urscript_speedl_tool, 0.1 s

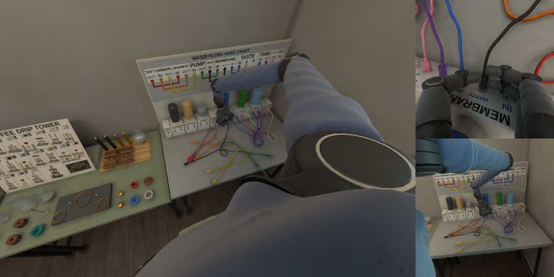R 150 849 832, 29 95 11, -88 31 -37, 7, tips 0 -17 158, 15 10 160, -15 15 160. Base. Head -34 52. Camera 903, 0 79 62, 100 0 0

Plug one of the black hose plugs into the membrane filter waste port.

speedl(in_tool([-0.029, 0.002, 0.001, -0.02, 0.05, 0.01]), a=5)
rq_move(255)
set_thumb([0.000, 0.000, 0.000])
set_index([0.000, 0.000, 0.000])
set_middle([0.000, 0.000, 0.000])
set_base([0.000, 0.000, 0.00])
set_head([0.00, 0.00])
